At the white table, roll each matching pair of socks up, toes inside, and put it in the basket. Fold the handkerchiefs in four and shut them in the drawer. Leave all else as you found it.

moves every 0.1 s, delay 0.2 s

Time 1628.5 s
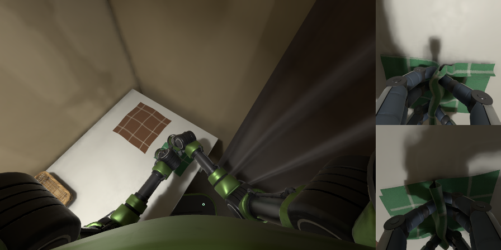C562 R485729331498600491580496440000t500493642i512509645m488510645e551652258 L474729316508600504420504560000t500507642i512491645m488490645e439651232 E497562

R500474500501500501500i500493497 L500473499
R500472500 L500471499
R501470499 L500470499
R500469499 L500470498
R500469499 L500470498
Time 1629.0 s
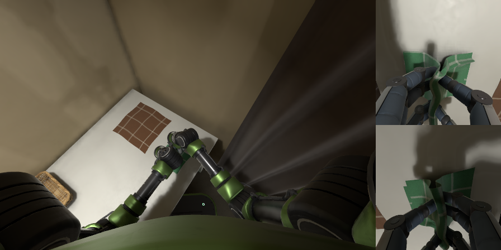C562 R485718331495600494580500440000t500492642i512509645m488510645e553652255 L474718316505600506420500560000t500507642i512491645m488490645e437651231 E497562

R500470500 L500470499
R500471500 L500471499
R501475500 L500475499
R501479499 L501480499
R501486499 L501487499
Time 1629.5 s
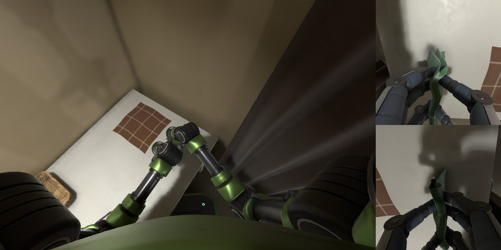C562 R485705331495600494580500440000t500492642i512509645m488510645e554652255 L474704316505600506420500560000t500507642i512491645m488490645e437651231 E497562

R500492499 L500492499
hold
hold
hold
hold
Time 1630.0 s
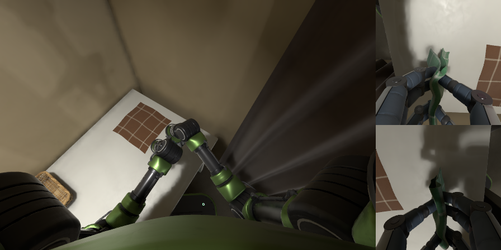C562 R485699331496600494580500440000t500492642i512509645m488510645e553652255 L474699316505600506420500560000t500507642i512491645m488490645e437651231 E497562

B500500501
B498502505
B496504510
B494506516
L499499497501500500500 B492507522
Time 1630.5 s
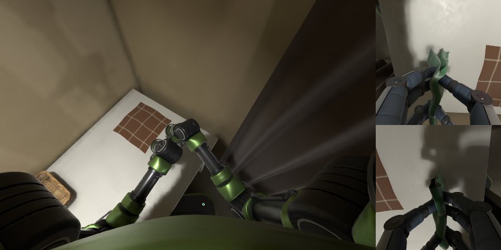C562 R485699331495600494580500440000t500492642i512509645m488510645e553652255 L474699316505600506420500560000t500507642i512491645m488490645e437651231 E497562

B490510528
B488512534
B486513539
L499500499 B483514544
B482516549
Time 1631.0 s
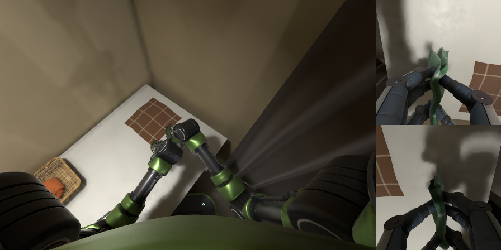C562 R485699331495600494580500440000t500492642i512509645m488510645e553652255 L474699316505600506420500560000t500507642i512491645m488490645e436651231 E497562

B480518554
B479520558
B477521562
B475522566
B473523570
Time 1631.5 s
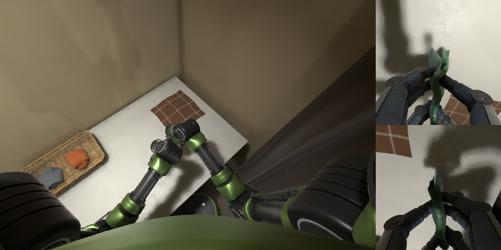C562 R485699331495600494580500440000t500492642i512509645m488510645e553652255 L474699316505600506420500560000t500507642i512491645m488490645e436651230 E497562

B473524573
B472524576
B470525578
Lm500509496 B469526580
R501499499 B469527582
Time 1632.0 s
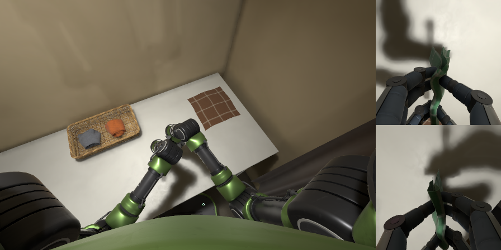C562 R485699331496600494580500440000t500493642i512509645m488510645e554652255 L474699316505600507420500560000t500507642i512491645m488490645e437651231 E497562

B469527584
B468527585
B468527585
B468527585
B468527584
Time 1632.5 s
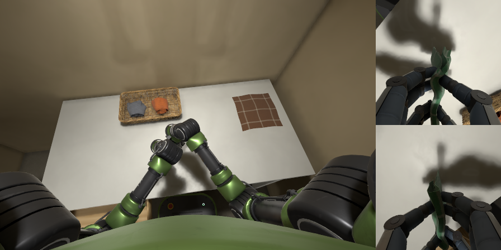C562 R486699331496600493580500440000t500493642i512509645m488510645e554652255 L474699316505600506420500560000t500507642i512491645m488491645e437651230 E497562

B468527584
B468527583
B469527582
B470526580
B471525577
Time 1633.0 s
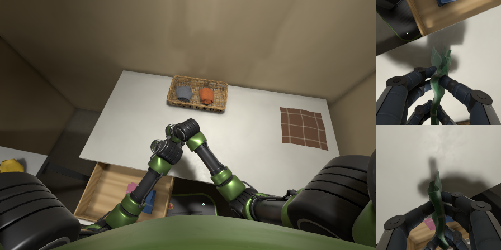C562 R486699331496600494580500440000t500493642i512509645m488510645e554652255 L474699316505600506420500560000t500507642i512491645m488491645e437651231 E497562

B472524574
B473523572
B474522569
B476522564
B478520560
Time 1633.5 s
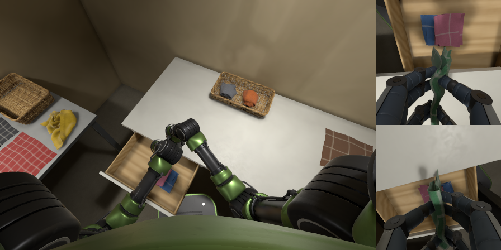C562 R486699331496600494580500440000t500493642i512509645m488510645e554652255 L474699316505600507420500560000t500507642i512491645m488491645e437651231 E497562

B479519556
B481517552
B483516547
B485514542
B487512537
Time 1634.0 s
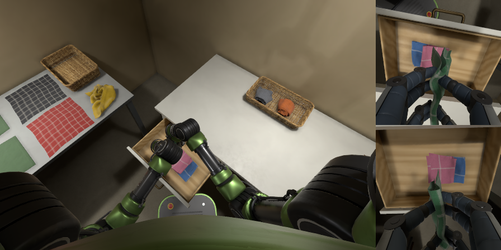C562 R486699331496600494580500440000t500493642i512509645m488510645e554652256 L474699316505600507420500560000t500507642i512491645m488491645e437651231 E497562

B489510531
B491509525
B493507520
B495505515
B497503508
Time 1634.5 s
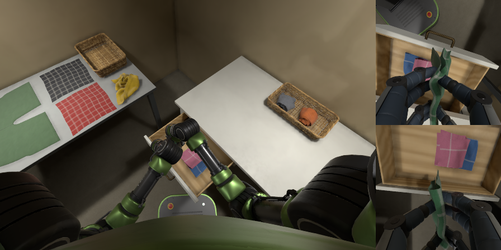C562 R485699331496600494580500440000t500493642i512509645m488510645e554652256 L474699316505600507420500560000t500507642i512491645m488491645e437651231 E497562

hold
hold
hold
hold
R500499500 L500499500
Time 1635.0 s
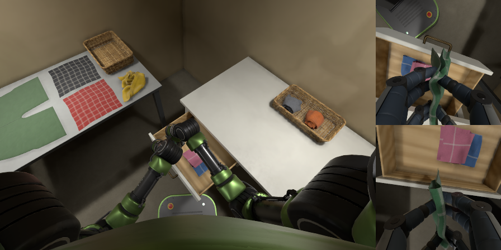C562 R485699331496600494580500440000t500493642i512509645m488510645e554652256 L474699316505600507420500560000t500507642i512491645m488491645e437651231 E497562

R500499502 L500499502
R500499508500501500500 L499499508500501500500
R501499514500502500500 L499499515501502500500
R502498522501503501500 L500498523501503501500
R502497528501504501500 L500498529501504501500
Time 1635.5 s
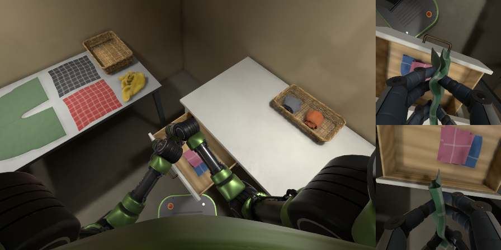C562 R485699333495600494580500440000t500493642i512509645m488510645e553652256 L474699317505600506420500560000t500507642i512491645m488491645e438651232 E497562

R501497532501504501500 L499497533501504501500
R501497533501504501500 L498497535501504501500
R501497534501504501500 L499497536501505501500
R502497534502505501500 L499497536501505501500
R502497534502505501500 L499497536501505501500
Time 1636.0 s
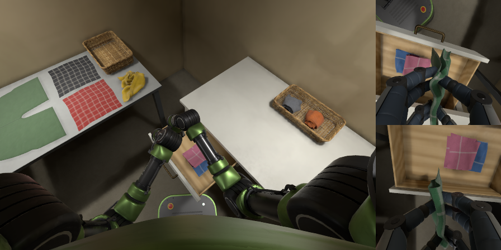C562 R486698345494600495576501435000t500493642i512509645m488510645e548651264 L473698330504600507424499565000t500507642i512491645m488491645e444652240 E497562

R502497534502505501500 L499497536501504501500
R501497534501504501500 L499497536501504501500
R501497534501504501500 L499497536502504501500
R501496534501504501500 L499497536502505501500
R501496533501505501500 L499497536502505501500
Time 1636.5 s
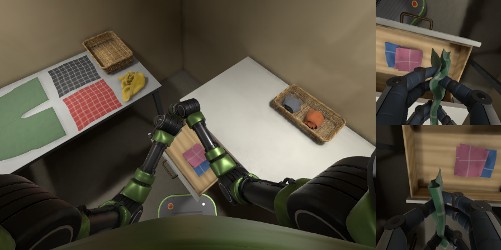C562 R486697361492600497571503430000t500493642i512509645m488510645e544649274 L473697347503600508429497570000t500507642i512491645m488491645e450652252 E497562

R502496533501505501500 L499496536501505501500
R502497533502505501500 L499496535501504501500
R502497533502504501500 L499496535501504501500
R502497532502504500500 L499497533501504501500
R501497528501503500500 L499497529501504501500
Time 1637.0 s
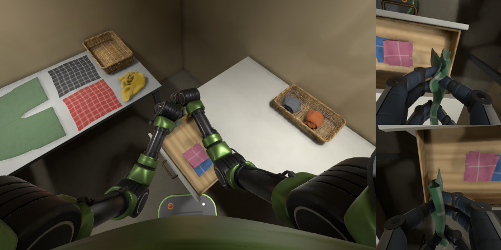C562 R486696376490599498566505425000t500493642i512509645m488510645e540644285 L472696364502600509434495575000t500507642i512491645m488491645e454650264 E497562

R501497522501503500500 L499498523
R501498513 L499498514501502500500
R501498506 L499499507
hold
L500499499
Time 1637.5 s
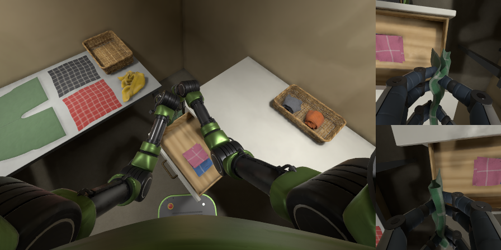C562 R487695388490599500562506422000t500493642i512509645m488510645e538639294 L472695376502600509438494578000t500507642i512491645m488491645e456647274 E497562

hold
hold
R500501500 L500500499
R500505500e500505502 L500505499e500505501
R500513499e500514502 L500513499e500514501
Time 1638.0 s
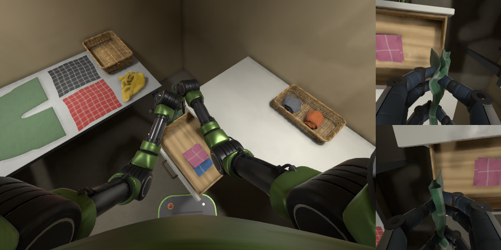C562 R487695388490599500562507422000t500493642i512509645m488510645e538639295 L472695377502599510438494578000t500507642i512491645m488491645e456647275 E497562

R501522499e500522501 L500522498e500522501
R501529499e500525501 L500529499e500525501
R501530499e500525502 L500530499e500525501
R501528499e500524501 L500528499e500525501
R500525499e500524501 L500524499e500524501
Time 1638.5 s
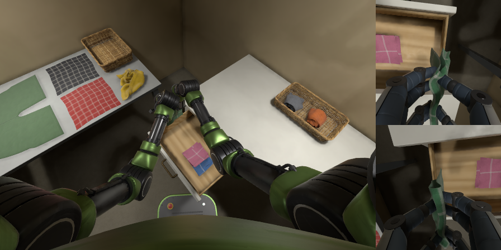C562 R487696389490599501562507422000t500493642i512509645m488510645e538639295 L472696377502599510438494578000t500507642i512491645m488491645e456647275 E497562

R500523499e500524502 L500523498e500524501
R500519499e500524501 L500519498e500524501
R500511499e500519501 L500512499e500519502
hold
R501500499
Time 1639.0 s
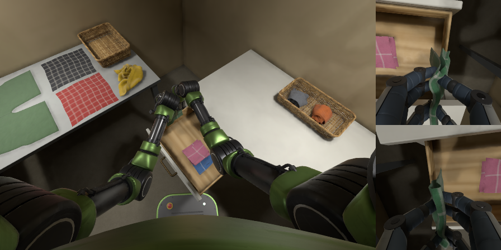C562 R487697389490599501562507422000t500493642i512509645m488510645e538639295 L472696377502599510438493578000t500507642i512491645m488491645e456647275 E497562

hold
hold
hold
hold
hold
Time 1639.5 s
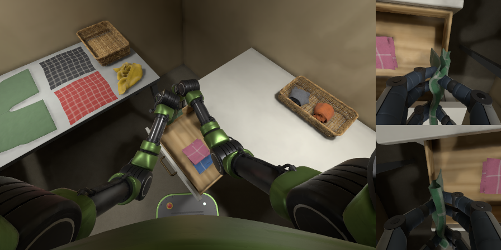C562 R487695388490599500562507422000t500493642i512509645m488510645e538639295 L472695377502599510438493578000t500507642i512491645m488491645e456647275 E497562

R500500499 L500501498
R500502499 L500502498
R501506498501500501500 L500507497501500501500
R502512497 L501511497
R503518496501501501500 L502518495502500501500
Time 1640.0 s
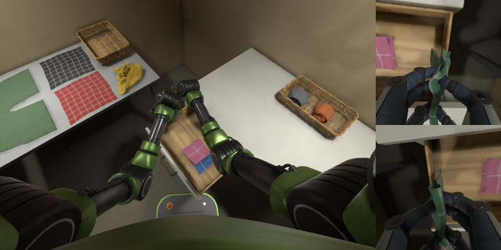C562 R487695388490599500562507422000t500493642i512509645m488510645e538639295 L472695377502599510438494578000t500507642i512491645m488491645e456647275 E497562

R503523495501501501500 L503523494502500501500
R504526494502500502500 L503526493502500502500
R504527494502500502500 L503528493
R504527494502500502500 L503528494502500502500
R504527494502500501500 L503528494
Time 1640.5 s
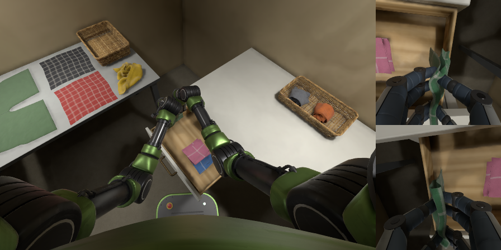C562 R488704387488599502562509422000t500493642i512509645m488510645e539640293 L473704375500599512438490578000t500507642i512491645m488491645e456648272 E497562

R504527494502500501500 L503528493502500501500
R505526493502500502500 L504527492502500501500
R507523490503500502500 L506524489503500502500
R510520487503500502500 L508520487503500502500
R512515484503500502500 L511515483503500503500
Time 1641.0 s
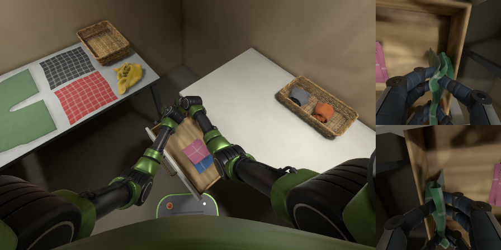C562 R489716385486599505561513422000t500493642i512509645m488510645e540642291 L474716373498599515439487578000t500507642i512491645m488491645e457648271 E497562

R514511483504500503500 L513512481503500503500
R515510481504500503500 L514511479503500503500
R516510480504500503500 L515510479504500502500
R516509480503500502500 L515510479504500502500
R516508479503500502500 L515510479503500503500
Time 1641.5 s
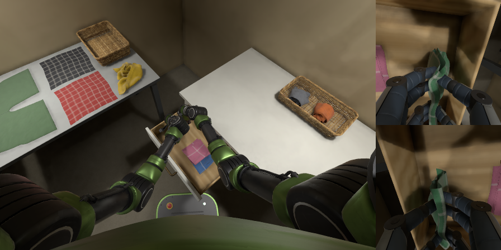C562 R494724378482598510561519423000t500493642i512509644m488510645e545646282 L479724367494598519439481577000t500507642i512491645m488491645e457649267 E497562

R516507479503500503500 L515508479503500503500
R516506479504500503500 L516506478503500503500
R516504479504500503500 L516505477503500502500
R517503479503500502500 L516504477503500502500
R517502479503500502500 L516503478503500502500
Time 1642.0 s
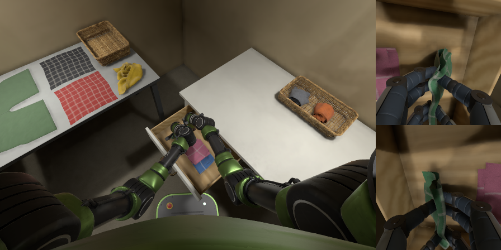C562 R501728370478596514560525424000t500493642i512509644m488510645e550650270 L486728358490596525440474576000t500507642i512491645m488491645e458650262 E497562

R517502479503500502500 L516503478503500503500
R516502479503500503500 L515503478503500503500
R516503479503500503500 L515504479503500502500
R514504481503500502500 L514505480503499502500
R513505483503500502500 L512506483
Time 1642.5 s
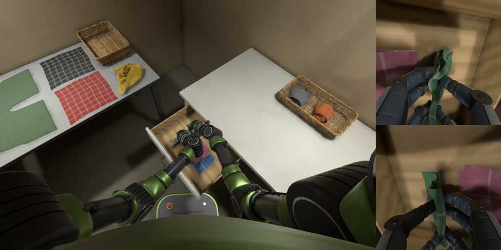C562 R509729360474595519559531425000t500493642i512509644m488510645e555652258 L494729349486595530442468575000t500507642i512491645m488491645e458651259 E497562

R510507486 L510508486502500502500
R509509489502500502500 L508509488
R508510490502501501500 L507510489502500501500
R507510490502501501500 L507510490502500501500
R507510490502500501500 L506511490
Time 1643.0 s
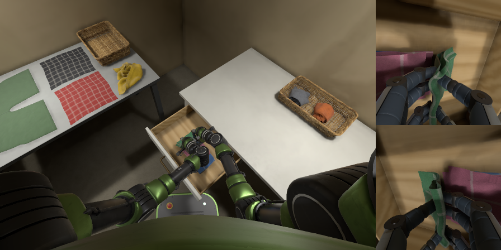C562 R514732354471593523558536427000t500493642i512509644m488510645e557652250 L499733342483593533442464573000t500507642i512491645m488491645e460650258 E497562

R507510491502500501500 L506510490501500501500
R506509492 L505509491501500501500
R504507494501500501500 L504507493
R502504496 L502504495
R501501498 L501502497
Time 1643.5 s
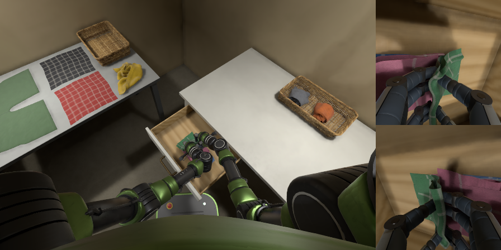C562 R517737350470592525557538427000t500493642i512509644m488510645e557652247 L502737338482592535443461572000t500507642i512491645m488491645e464650259 E497562

hold
R500499500
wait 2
R502500498502500501500 L501500497501500501500
R503501495503500502500 L503501495503500502500
R505502493503500502500 L505502493504500503500
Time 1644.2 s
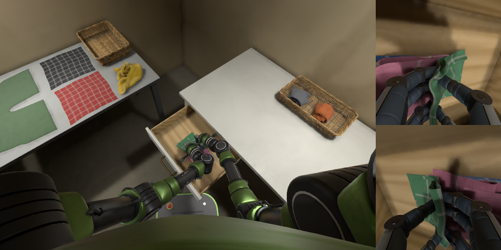C562 R518738348469592526556539427000t500493642i512509644m488510645e557652247 L503739337482592536443461572000t500507642i512491645m488491645e465649259 E497562

R505502493503500502500 L504502492
R503501495 L503501494502500501500
R501500497501500501500 L501500497
R501499499 L501500498
R501499498t500508497i500494498m500492497 L501499498m500508497
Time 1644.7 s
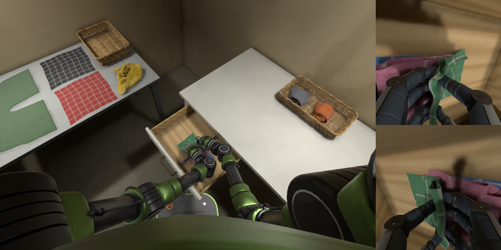C562 R519739346467590529555544429000t500493642i512509644m488510645e557652244 L504739335479590539445456571000t500507642i512491645m488491645e467649260 E497562

R502499497t500505498i500495499m500494498 L501499497t500495498i500506498m500506498
R502498496t500504499i500496499m500495498 L502499496t500504501i500499500m500499500
R503498496t500501500i500498500m500497499 L502499495t500509503i500494501m500494501
R503498496t500495502i500504501m500503501 L503498495t500511504i500492502m500492502
R503498495t500489502i500508501m500508501 L503498495t500511503i500491502m500491502
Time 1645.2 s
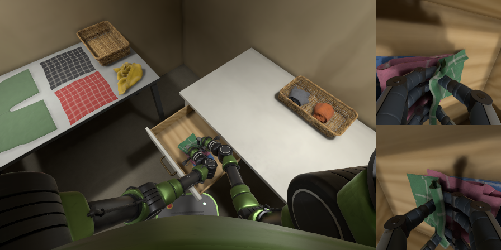C562 R520739345466590529555544429000t500492643i512509645m488510645e557652243 L505739334479589540445456570000t500507642i512491645m488491645e468649259 E497562

R503498494t500489502i500509501m500509501 L503497495t500505501i500495501m500495501
R504497493i500506501m500506501 L504497494499500500500
R505496493499500499500t500495501i500505501m500504501 L505496493498500499500t500503500i500497500m500497500
R506495492498500498500t500496500i500504500m500504500 L507495491498500498500t500503500i500497500m500497500
R506494490497500498500t500497500i500503500m500503500 L507494490498500498500
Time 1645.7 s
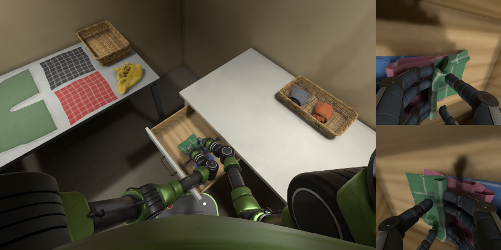C562 R522739343466590529555544429018t500482645i512517646m488517646e557652241 L507739332479589539445456571020t500519646i512482647m488482647e468649259 E497562

R506492490497500497500 L506492490497500498500
R505489491496500497500 L505489491496500497500
R504485494495500496500 L504485494495500496500
R502482495494500495500 L503481496494500495500
R500477498493500494500 L501478498493500494500
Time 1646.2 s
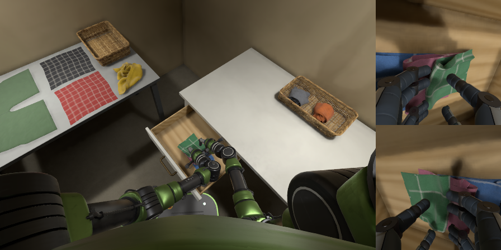C562 R525736340470592526557539427025t500478645i512521647m488521647e557651236 L510736328482592535443461572025t500522646i512479647m488479647e465650257 E497562

R499475500492500494500 L499475500492500493500
R497472504492500494500 L496473503492500493500
R494470507492500493500 L494470507492500494500
R492468510492500493500 L491469509492500494500
R491469511492500494500t500496500i500504500m500504500 L491469511492500494500t500503500i500496500m500496500
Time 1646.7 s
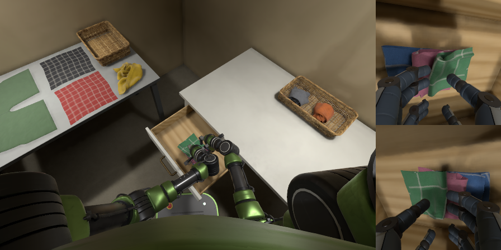C562 R525726339477596515560526424026t500478645i512521647m488521647e558651235 L511726327491596525440475576025t500522646i512479647m488479647e458651253 E497562

R492473510493500495500 L491473510493499495500t500504500
R493478508494500496500 L493478508495499496500
R496486504496500497500 L496486504497500498500
R497492501 L498492502
hold
